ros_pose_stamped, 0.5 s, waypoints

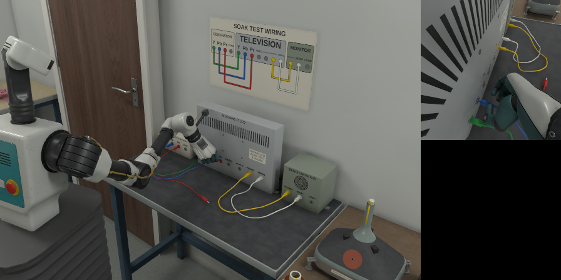R 682 -278 860, 55 16 -82, -25 -91 -34, 10, tips 17 29 106, 18 65 108, 6 44 74, -10 40 66, -22 39 59. Base. Camera -699 -936 1703, 81 38 -44, 43 -90 0
pose: {position: {x: 0.6816, y: -0.2780, z: 0.8599}, orientation: {x: -0.939, y: 0.171, z: -0.267, w: 0.133}}
gripper: {position: 0.0100}
thumb: {thumb_x: 0.0171, thumb_y: 0.0292, thumb_z: 0.1061}
index: {index_x: 0.0176, index_y: 0.0648, index_z: 0.1081}
middle: {middle_x: 0.0061, middle_y: 0.0436, middle_z: 0.0741}
ring: {ring_x: -0.0101, ring_y: 0.0400, ring_z: 0.0657}
little: {little_x: -0.0217, little_y: 0.0387, little_z: 0.0593}
base: {forward: 0.0000, left: 0.0000, turn_left: 0.000}

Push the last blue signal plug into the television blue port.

pose: {position: {x: 0.6878, y: -0.2697, z: 0.8329}, orientation: {x: -0.939, y: 0.171, z: -0.267, w: 0.133}}
gripper: {position: 0.0105}
thumb: {thumb_x: 0.0170, thumb_y: 0.0291, thumb_z: 0.1061}
index: {index_x: 0.0176, index_y: 0.0645, index_z: 0.1080}
middle: {middle_x: 0.0058, middle_y: 0.0435, middle_z: 0.0742}
ring: {ring_x: -0.0102, ring_y: 0.0400, ring_z: 0.0657}
little: {little_x: -0.0214, little_y: 0.0386, little_z: 0.0592}
